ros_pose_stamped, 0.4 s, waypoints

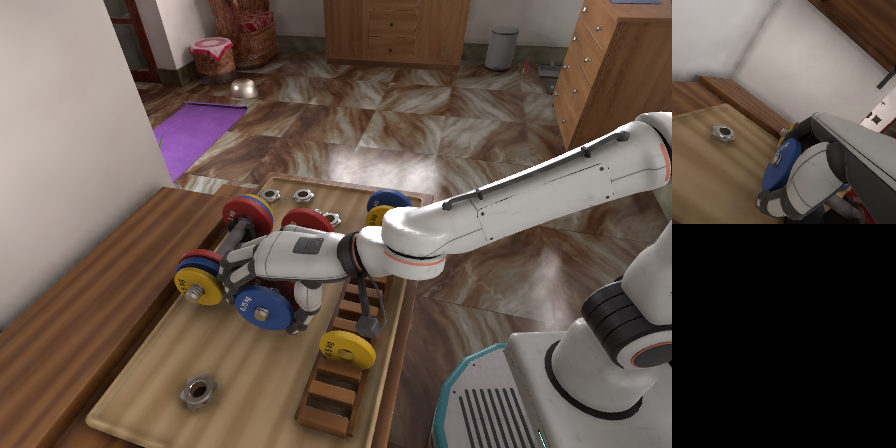R 676 -24 73, 39 -11 -91, 88 -25 41, 99, tips 33 14 178, 31 126 178, 8 144 178, -10 142 172, -40 147 146. Base. Camera 543 381 596, 2 -76 -65, -100 1 -4
pose: {position: {x: 0.6764, y: -0.0237, z: 0.0732}, orientation: {x: 0.781, y: 0.588, z: 0.126, w: 0.168}}
gripper: {position: 0.0992}
thumb: {thumb_x: 0.0329, thumb_y: 0.0143, thumb_z: 0.1779}
index: {index_x: 0.0313, index_y: 0.1257, index_z: 0.1783}
middle: {middle_x: 0.0077, middle_y: 0.1439, middle_z: 0.1776}
ring: {ring_x: -0.0098, ring_y: 0.1420, ring_z: 0.1720}
little: {little_x: -0.0397, little_y: 0.1471, little_z: 0.1458}
base: {forward: 0.0000, left: 0.0000, turn_left: 0.000}

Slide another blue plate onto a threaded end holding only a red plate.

pose: {position: {x: 0.6801, y: -0.0161, z: 0.0746}, orientation: {x: 0.792, y: 0.574, z: 0.127, w: 0.166}}
gripper: {position: 0.0839}
thumb: {thumb_x: 0.0348, thumb_y: 0.0374, thumb_z: 0.1757}
index: {index_x: 0.0304, index_y: 0.1064, index_z: 0.1781}
middle: {middle_x: 0.0058, middle_y: 0.1420, middle_z: 0.1779}
ring: {ring_x: -0.0215, ring_y: 0.1449, ring_z: 0.1727}
little: {little_x: -0.0397, little_y: 0.1474, little_z: 0.1458}
base: {forward: 0.0001, left: 0.0002, turn_left: 0.001}
